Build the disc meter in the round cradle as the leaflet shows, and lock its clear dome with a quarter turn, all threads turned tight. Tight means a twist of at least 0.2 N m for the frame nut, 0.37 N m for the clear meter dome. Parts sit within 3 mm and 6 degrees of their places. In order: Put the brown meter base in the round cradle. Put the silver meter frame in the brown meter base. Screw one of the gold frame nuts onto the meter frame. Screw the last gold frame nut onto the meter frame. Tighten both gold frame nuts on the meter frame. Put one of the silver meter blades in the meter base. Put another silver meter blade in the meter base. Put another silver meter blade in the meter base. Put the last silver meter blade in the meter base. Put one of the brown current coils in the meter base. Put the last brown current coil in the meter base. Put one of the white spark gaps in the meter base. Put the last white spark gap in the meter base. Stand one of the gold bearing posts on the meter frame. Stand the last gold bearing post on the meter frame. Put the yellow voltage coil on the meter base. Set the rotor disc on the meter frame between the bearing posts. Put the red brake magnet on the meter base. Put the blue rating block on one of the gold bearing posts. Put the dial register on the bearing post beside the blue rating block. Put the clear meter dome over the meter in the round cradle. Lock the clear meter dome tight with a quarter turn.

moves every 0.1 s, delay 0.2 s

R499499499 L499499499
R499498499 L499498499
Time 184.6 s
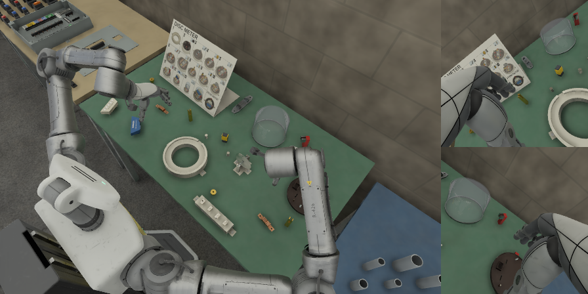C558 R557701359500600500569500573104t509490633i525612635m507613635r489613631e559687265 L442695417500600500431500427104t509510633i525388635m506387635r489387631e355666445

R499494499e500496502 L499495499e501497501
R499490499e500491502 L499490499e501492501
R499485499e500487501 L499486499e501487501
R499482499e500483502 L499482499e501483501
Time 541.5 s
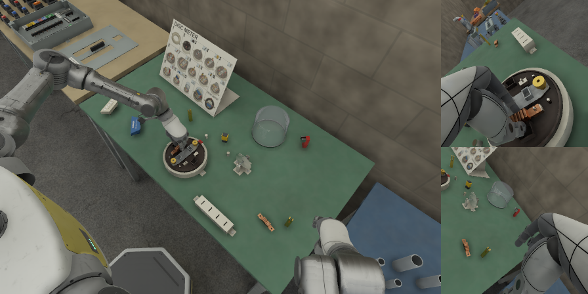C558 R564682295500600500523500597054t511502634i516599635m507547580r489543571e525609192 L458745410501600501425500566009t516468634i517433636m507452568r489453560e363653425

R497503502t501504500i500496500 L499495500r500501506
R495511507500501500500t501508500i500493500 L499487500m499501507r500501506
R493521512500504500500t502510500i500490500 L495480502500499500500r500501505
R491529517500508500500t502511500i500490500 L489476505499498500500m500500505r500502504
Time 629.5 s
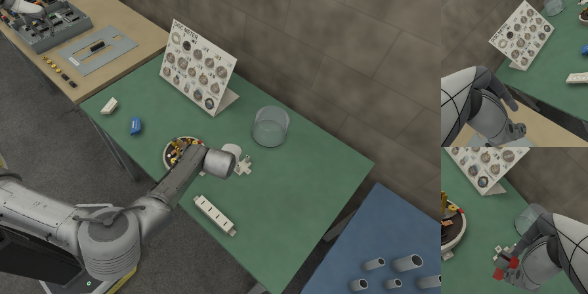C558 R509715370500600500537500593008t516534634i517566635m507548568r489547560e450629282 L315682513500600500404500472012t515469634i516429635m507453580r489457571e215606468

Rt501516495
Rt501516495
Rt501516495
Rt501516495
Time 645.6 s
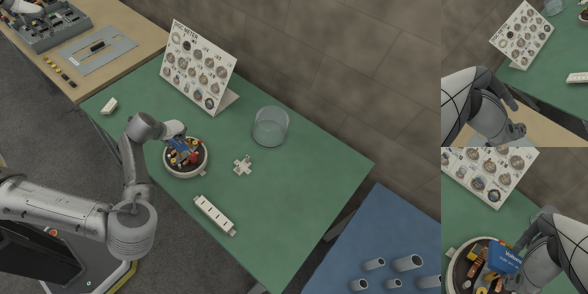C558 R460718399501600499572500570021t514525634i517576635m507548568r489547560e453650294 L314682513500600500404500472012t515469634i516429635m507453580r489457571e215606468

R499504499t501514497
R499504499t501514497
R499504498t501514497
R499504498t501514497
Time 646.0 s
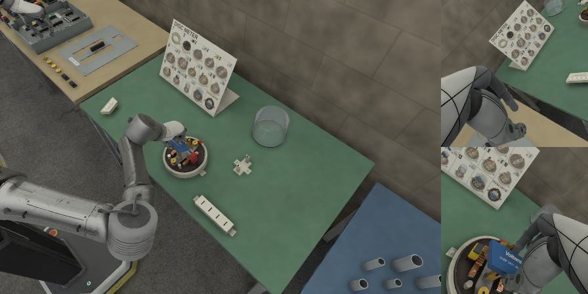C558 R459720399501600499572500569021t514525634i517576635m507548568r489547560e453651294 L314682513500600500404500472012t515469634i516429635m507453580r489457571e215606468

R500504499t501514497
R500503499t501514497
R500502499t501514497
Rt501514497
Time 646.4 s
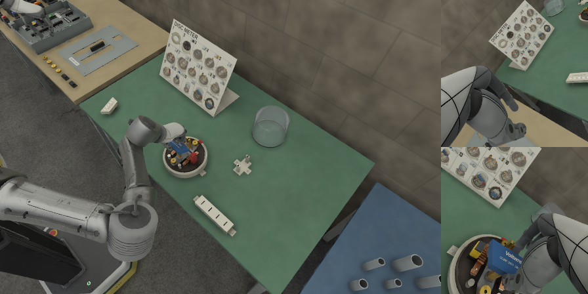C558 R459722399501600499572500569021t514525634i517576635m507548568r489547560e453653294 L314682513500600500404500472012t515469634i516429635m507453580r489457571e215606468

Rt501514497
Rt501514497
Rt501510498i501490498
Rt500503499i500497499
Rt500499500i500501500
hold
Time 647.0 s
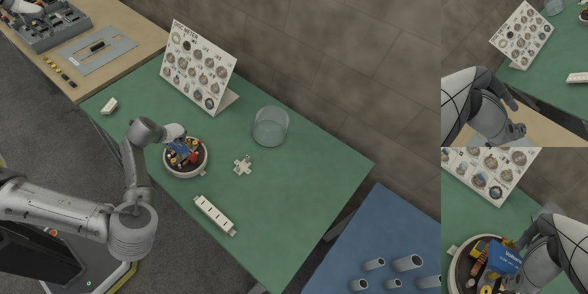C558 R459723399501600499572500569021t514525634i517576635m507548568r489547560e452653294 L314682513500600500404500472012t515469634i516429635m507453580r489457571e215606468

Ri500501500
R499499499t500499500i500501500
Rt499497500i500503500
Ri500504500
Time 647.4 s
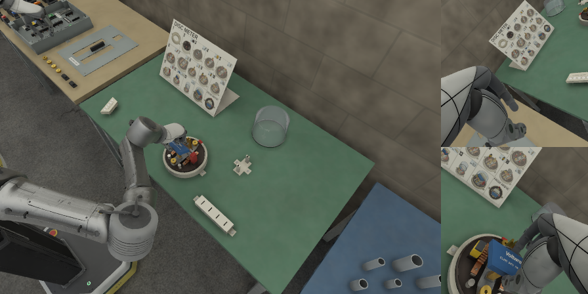C558 R459723399501600499572500569024t514523634i517578635m507548568r489547560e452653294 L314682513500600500404500472012t515469634i516429635m507453580r489457571e215606468

hold
Ri500503500
R500498499
R500491499
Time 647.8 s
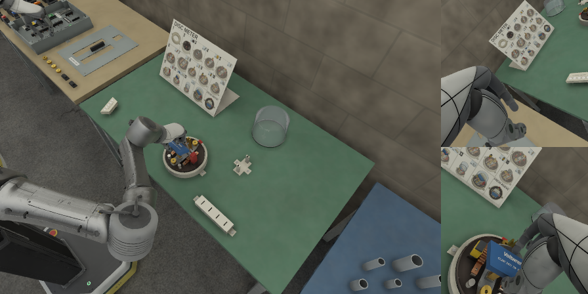C558 R459723399501600499572500569027t514521634i517580635m507548568r489547560e452653294 L314682513500600500404500472012t515469634i516429635m507453580r489457571e215606468

R498483500
R491483506500498500500i500500501m500499502r500499502
R483488513500496500500t500499500i500499500m500499506r500498506
R473495521500489500500m500498508r500497507
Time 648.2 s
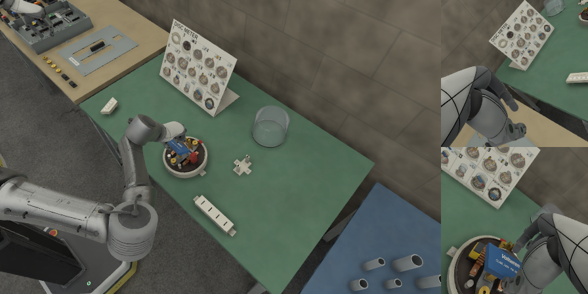C558 R459719399501600499572500569029t514521634i517582635m507548568r489547560e453651294 L314682513500600500404500472012t515469634i516429635m507453580r489457571e215606468

R466499528500482500500m500499508r500498507e503507525
R461504532500476501500i499501500m500500506r500499505e503507528
R458507534501473501500e502508531
R457510533501472501500m500501502r500500502e501509532
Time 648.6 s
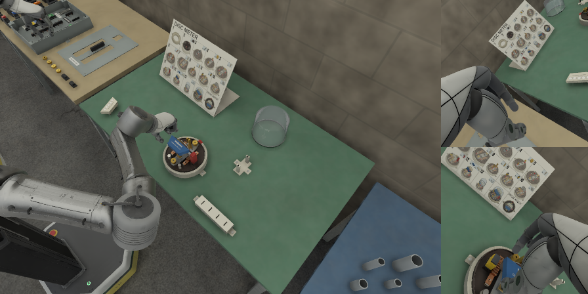C558 R448717408501600499561500579028t514520634i517581635m507546576r489544567e454653301 L314682513500600500404500472012t515469634i516429635m507453580r489457571e215606468

R458510533501472500500e500508536
R458510534501472500500e500504539
R458511533500472501500e498503542
R458511533500471501500e496501545
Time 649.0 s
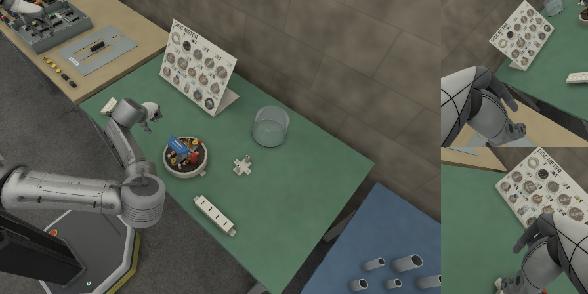C558 R431721423501600499524500597029t514520634i516582635m507547580r489544571e455656315 L314682513500600500404500472012t515469634i516429635m507453580r489457571e215606468

R458511534501472501500e494497548
R458510534501472501500
R459510533501472501500
R459510533500472501500
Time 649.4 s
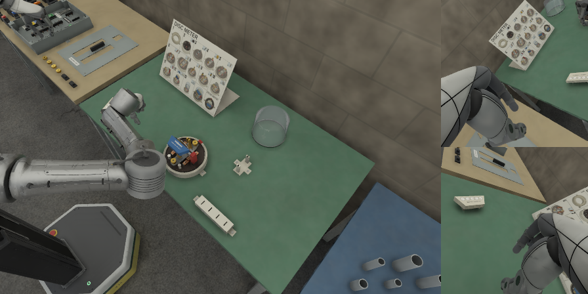C558 R412726438501600500482501598029t514520634i516582635m507547580r489544571e453656334 L314682513500600500404500472012t515469634i516429635m507453580r489457571e215606468

R459510533500472500500
R459511534501472500500
R460512533501473500500
R461512532500473500500
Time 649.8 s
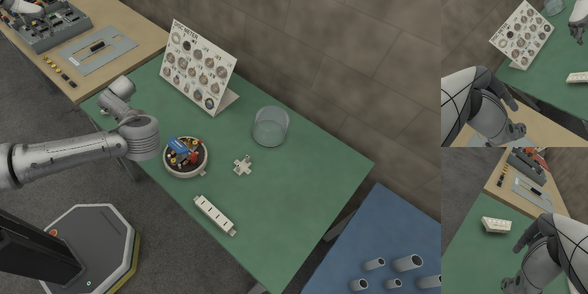C558 R394731453501600499443501582029t514520634i516582635m507547580r489544571e447649359 L314682513500600500404500472012t515469634i516429635m507453580r489457571e215606468

R462513529500475500500
R466513524500480501500
R474514518500486501500
R483514511501493500500
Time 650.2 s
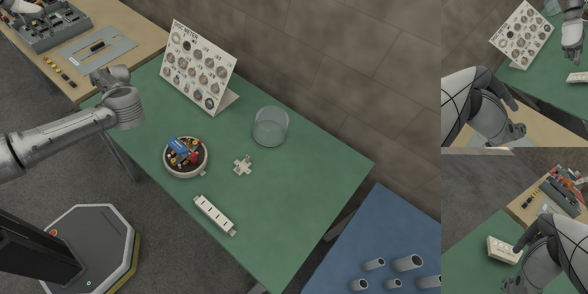C558 R377737468501600500416501554029t514520634i516582635m507547580r489544571e431651382 L314682513500600500404500472012t515469634i516429635m507453580r489457571e215606468

R490513506501497500500
R496508502
hold
hold
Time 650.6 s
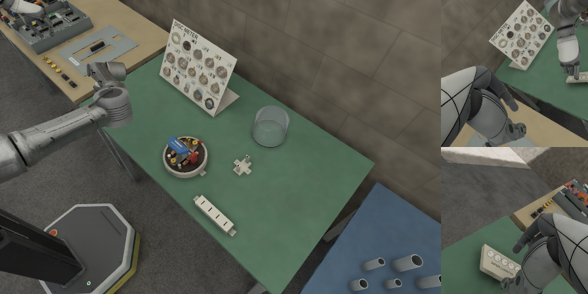C558 R369744474500600499409500541029t514520634i516582635m507547580r489544571e420660390 L314682513500600500404500472012t515469634i516429635m507453580r489457571e215606468

hold
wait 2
R500498498
hold
hold
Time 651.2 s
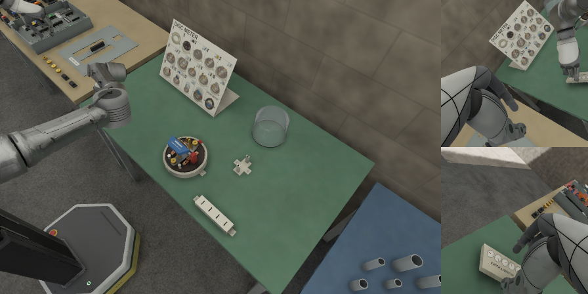C558 R369744474500600500409500541029t514520634i516582635m507547580r489544571e419660390 L314682513500600500404500472012t515469634i516429635m507453580r489457571e215606468

hold
R499505496
R498511494
R498513494
R499512496t500501500i500499500
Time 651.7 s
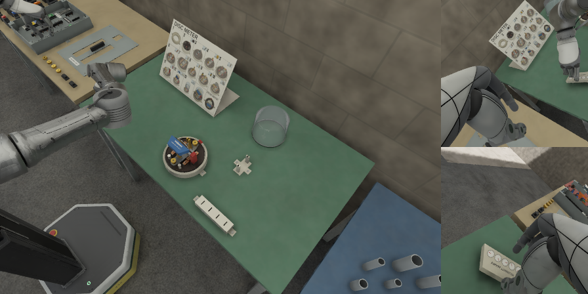C558 R369745474500600500409500541029t514520634i516582635m507547580r489544571e419661390 L314682513500600500404500472012t515469634i516429635m507453580r489457571e215606468

R500507498t501505500i500495500
hold
R500500498i500496500
R500500498t500503500i500501500
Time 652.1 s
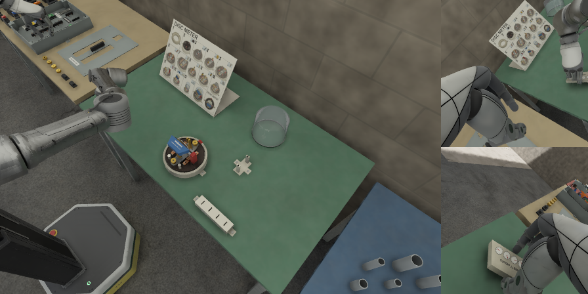C558 R368750473500600500409500541027t514521634i516581635m507547580r489544571e418664389 L314682513500600500404500472012t515469634i516429635m507453580r489457571e215606468

R500500498t500501500i501498500
R500500498t500506499i501492499m500500498r500500499
Rt501511498i502487498m500500496r500500497
R500497499t501513497i501487497
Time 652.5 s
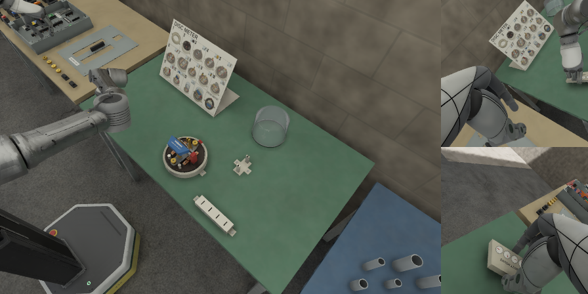C558 R368751473500600500409500541023t514524634i516579635m507547580r489544571e418665389 L314682513500600500404500472012t515469634i516429635m507453580r489457571e215606468

R500492499t501515497i501486497m500500497r500500497e500493503
R500487498t501515497m500500497r500500497
R500489498t501514497m500500497r500500497
R499494498t501514497m500500497r500500497
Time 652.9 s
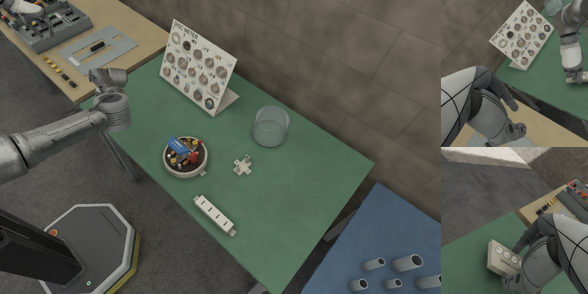C558 R368750473500600500409500541020t514525634i516576635m507547576r489544568e418663389 L314682513500600500404500472012t515469634i516429635m507453580r489457571e215606468

Rt501514497m500500497r500501497
Rt501514497m500500497r500501497
Rt501514497m500500497r500501497
Rt501514497m500501497r500501498 B502496502
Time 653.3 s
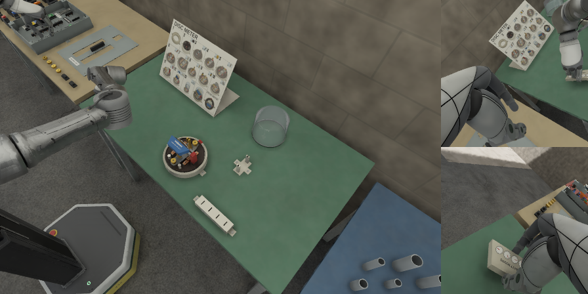C558 R368747473500600500409500541020t514525634i516576635m507547572r489544564e419661389 L314682513500600500404500472012t515469634i516429635m507453580r489457571e214606468

Rt501514497 B504490504
Rt501514497r500502499 B507483507
Rt501514497 B511475510
Rt501514497 B514468513
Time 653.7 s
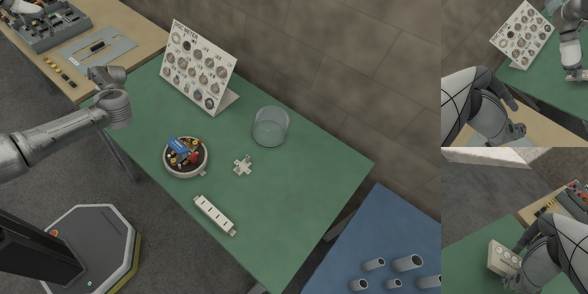C558 R369747473500600500409500541021t514525634i516576635m507548568r489545561e421661389 L314682513500600500404500471012t515469634i516429635m507453580r489457571e216606467

Rt501514497 B517462515
Rt501514497 B520457517
Rt501514497 B522452519
Rt501514497 B524447521
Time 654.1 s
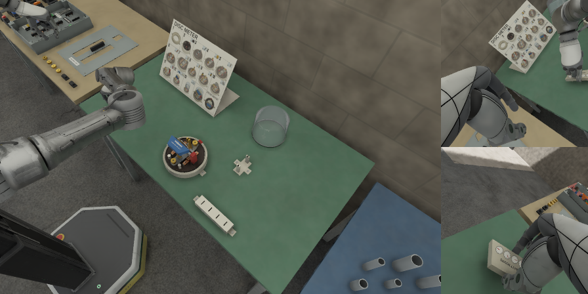C558 R378747470500600500407500538021t514525634i516576635m507548568r489547560e433661389 L322682508500600500405500468012t515469634i516429635m507453580r489457571e225606459

Rt501514497 B526443523
R501498498t501514497 B527440525
Rt501514497 B528437525
Rt501514497 B530435526
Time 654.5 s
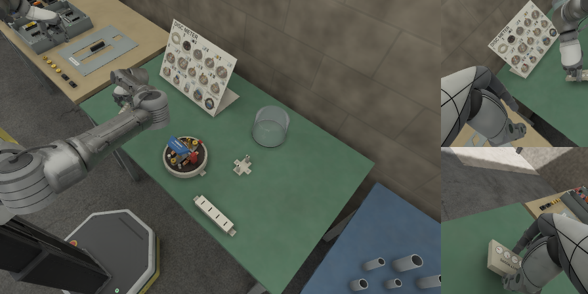C558 R393747467500600500405500532021t514525634i516576635m507548568r489547560e453661389 L335682501500600500408500462012t515469634i516429635m507453580r489457571e241606446

Rt501514497 B530435526
Rt501514497 B530435526
Rt501514497 B529436526
Rt501514497 B529438526
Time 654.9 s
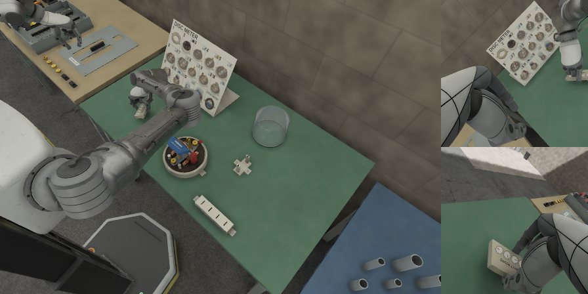C558 R412747464500600500403500524021t514525634i516576635m507548568r489547560e478661391 L352682494500600500411500455012t515469634i516429635m507453580r489457571e262606431

Rt501514497 B527440524
Rt500514497 B526443522
Rt500514497 B524447521
Rt500514497 B522452520
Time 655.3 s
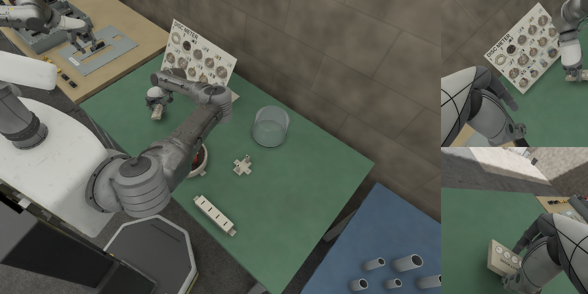C558 R431747463500600500401500517021t514525634i516576635m507548568r489547560e502661395 L368682488500600500415500448012t515469634i516429635m507453580r489457571e284606418

Rt500514497 B519457518
Rt500514497 B516463515
Rt500514497 B514469512
Rt500514497 B511476509
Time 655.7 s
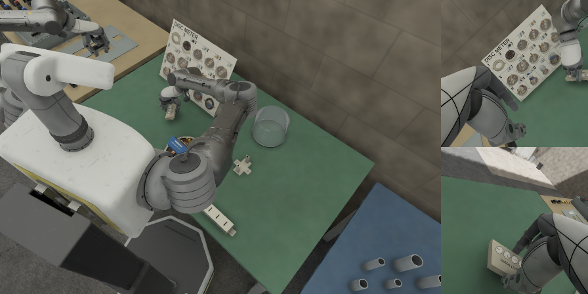C558 R446747463500600500401500511021t514525634i516576635m507548568r489547560e520661400 L382682484500600500418500443012t515469634i516429635m507453580r489457571e301606409

Rt500514497 B507483507
Rt500514497 B504491504
Rt500514497
Rt500514497
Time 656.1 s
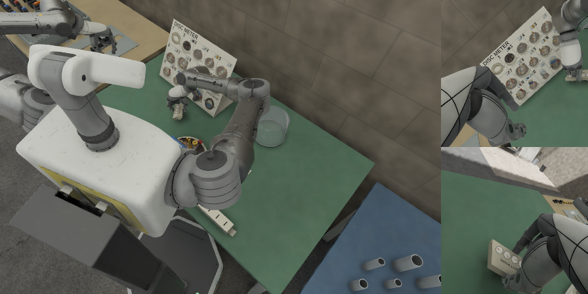C558 R454747463500600500400500508021t514525634i516576635m507548568r489547560e530661402 L389682483500600500420500441012t515469634i516429635m507453580r489457571e311606405

Rt500514497
Rt500514497
Rt500514497
Rt500514497
